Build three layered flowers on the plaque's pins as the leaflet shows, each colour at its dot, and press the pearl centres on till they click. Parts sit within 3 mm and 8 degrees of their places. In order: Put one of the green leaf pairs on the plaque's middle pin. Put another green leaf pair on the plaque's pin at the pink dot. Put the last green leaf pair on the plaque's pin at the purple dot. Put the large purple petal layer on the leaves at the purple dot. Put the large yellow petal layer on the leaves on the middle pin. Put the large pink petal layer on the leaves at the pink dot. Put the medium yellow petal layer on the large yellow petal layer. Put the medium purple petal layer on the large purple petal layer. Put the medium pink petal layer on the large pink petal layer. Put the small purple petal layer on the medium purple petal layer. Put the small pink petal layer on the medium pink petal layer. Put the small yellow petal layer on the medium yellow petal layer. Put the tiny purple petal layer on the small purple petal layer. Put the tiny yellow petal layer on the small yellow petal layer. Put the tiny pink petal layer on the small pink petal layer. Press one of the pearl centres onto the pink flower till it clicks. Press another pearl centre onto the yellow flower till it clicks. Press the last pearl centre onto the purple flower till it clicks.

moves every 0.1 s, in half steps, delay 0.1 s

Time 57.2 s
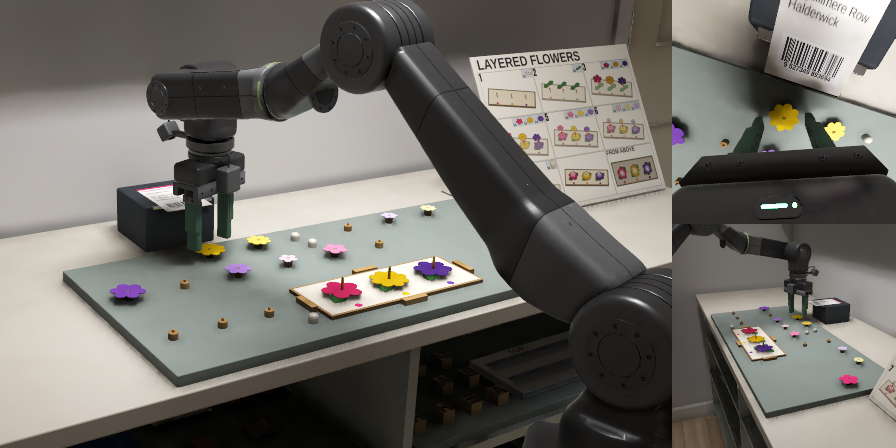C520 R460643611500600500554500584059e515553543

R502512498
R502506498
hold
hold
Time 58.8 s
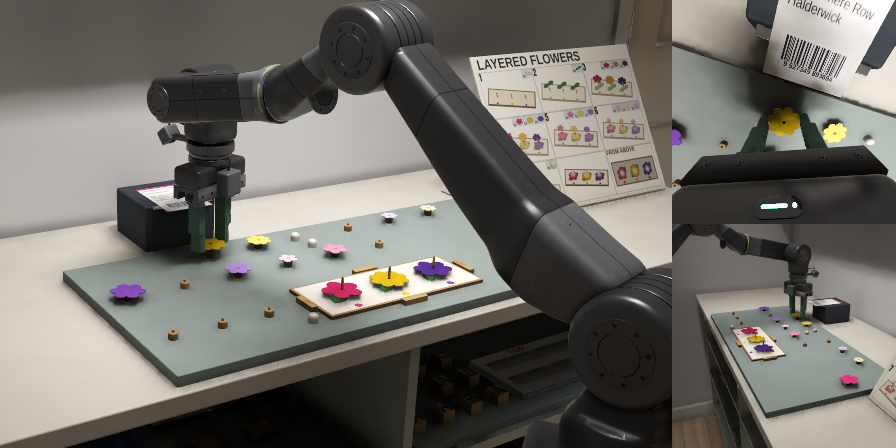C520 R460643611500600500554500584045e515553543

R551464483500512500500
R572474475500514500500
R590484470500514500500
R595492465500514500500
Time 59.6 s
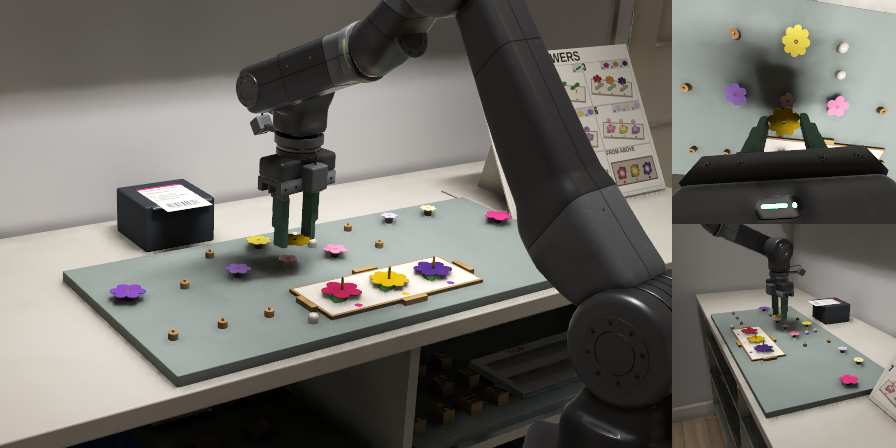C520 R494636600499600500569501572045e535530534

R599498467500514500500
R597498467500514500500
R588500470500514498500
R574502473500514498500
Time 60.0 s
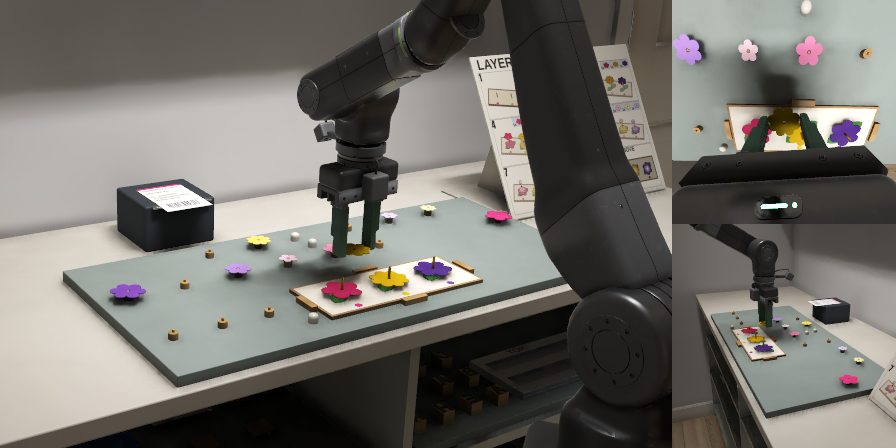C520 R516636594499600500577500564045e547521529

R552504481500512500500
R533504487500508500500
R515502493500504498500
R506502497500502498500
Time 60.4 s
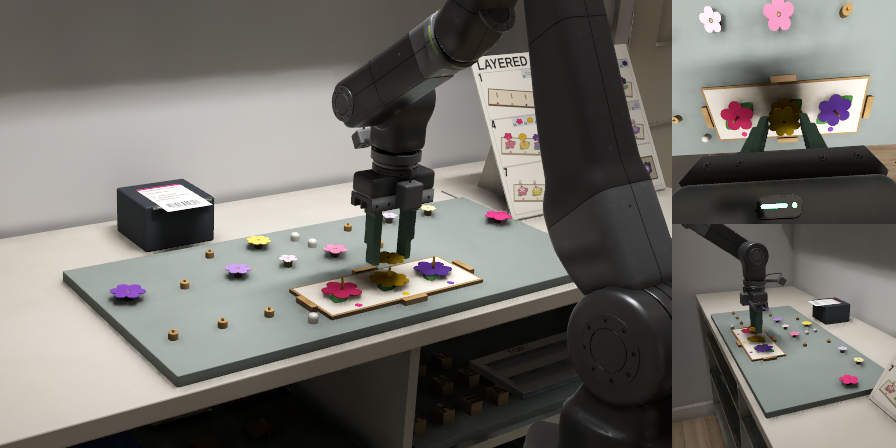C520 R526637590500600500581500558045e553518526

R502502498
hold
hold
hold
R500502498
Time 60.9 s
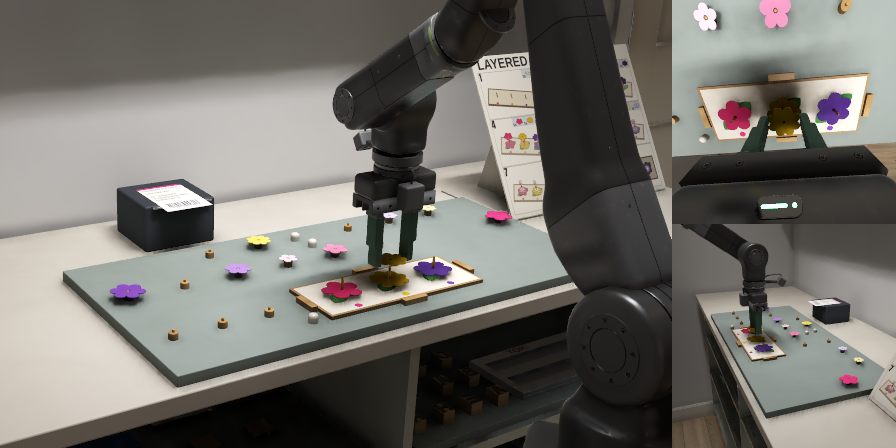C520 R526638590500600500582500558045e552518526

R502506498
R502510498
R502512498
R500514498
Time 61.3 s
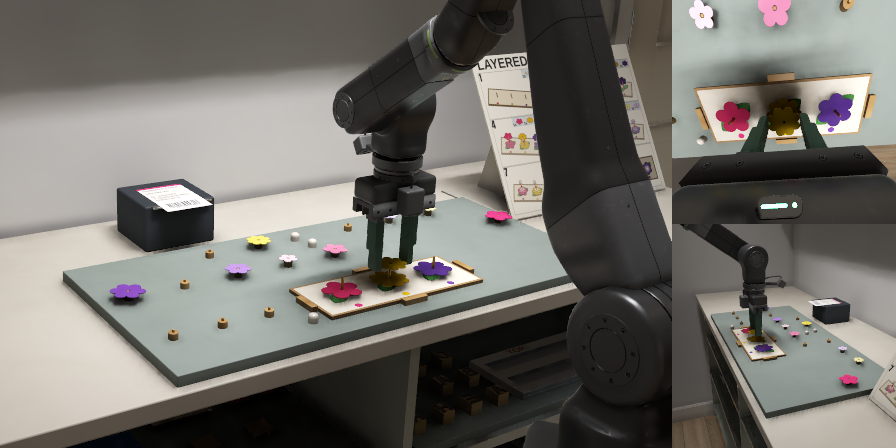C520 R526640590500600500582500558045e552518527

R500514498
R500514498
R502512498
R502506498
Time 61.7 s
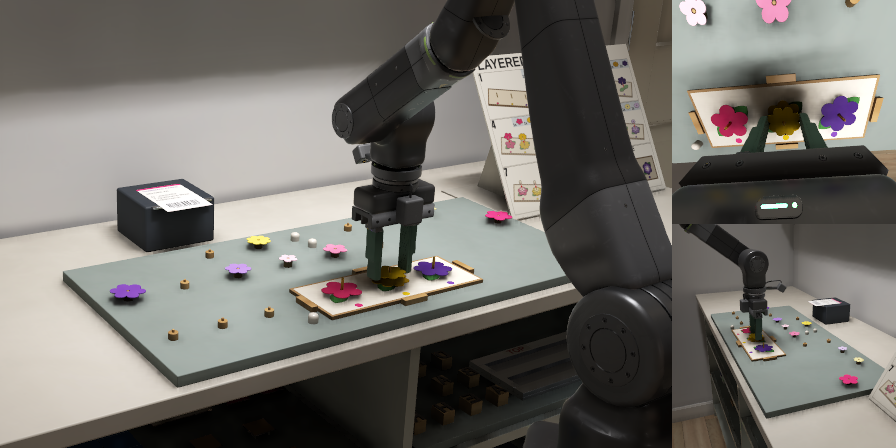C520 R526643590500600500582500558045e551520529

R500502498
hold
R500500498
hold
hold
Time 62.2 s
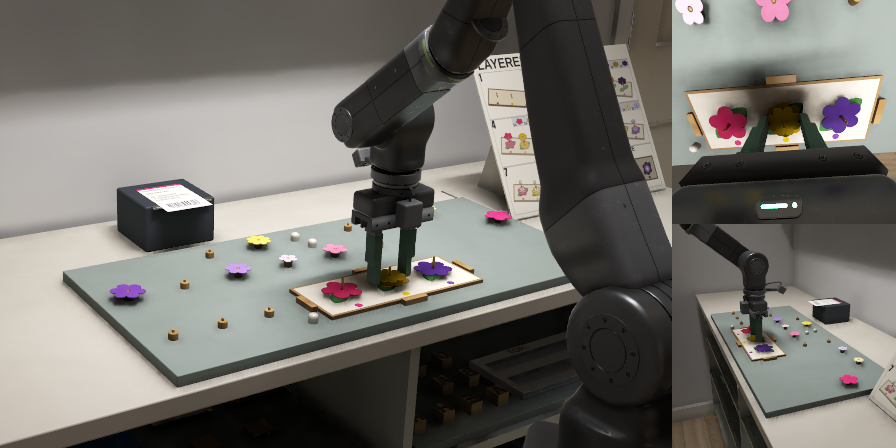C520 R526644590500600500582500558045e550520529

R502498498500500500509
hold
hold
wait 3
R500496498500500502503
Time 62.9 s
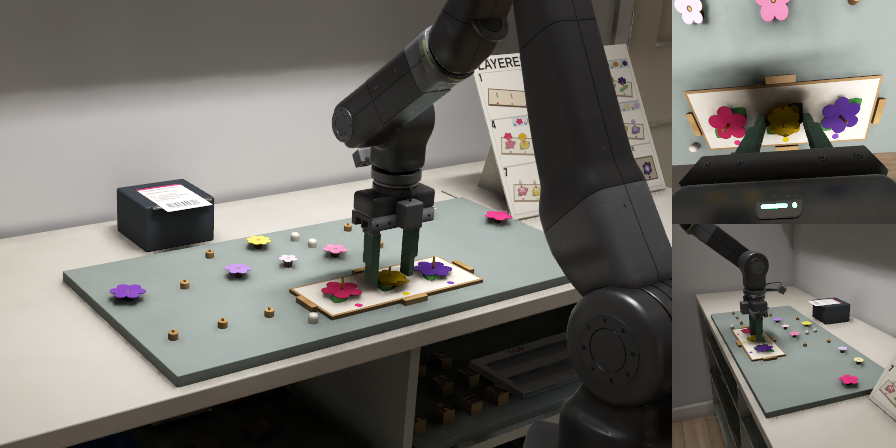C520 R526644590500600500582500558054e550520529

R500486498
R500474498
R489464495
R473462490
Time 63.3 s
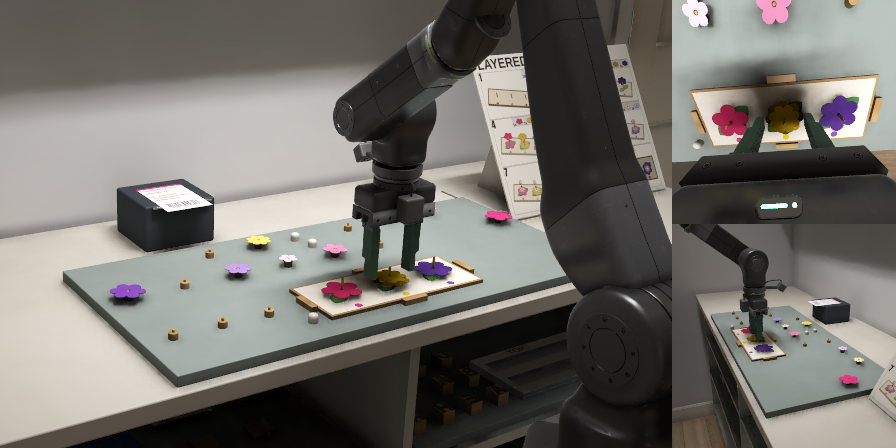C520 R526641590499600500582501558057e551519528

R449474487
R428490483
R412498478
R405500475
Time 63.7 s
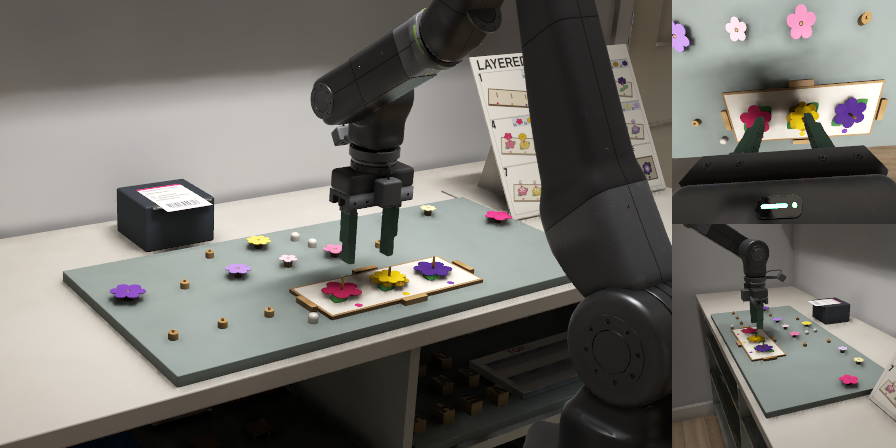C520 R516636588500600500582500558057e549519524

R401500475
R401498475500500500500
R401498475
R401498475
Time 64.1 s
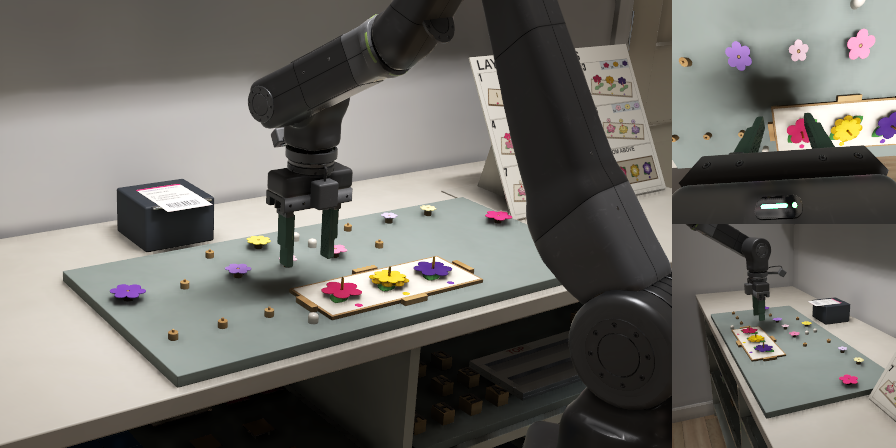C520 R494636583500600500582500558057e538522523

R401500477
R401500477
R401498475
R401498475
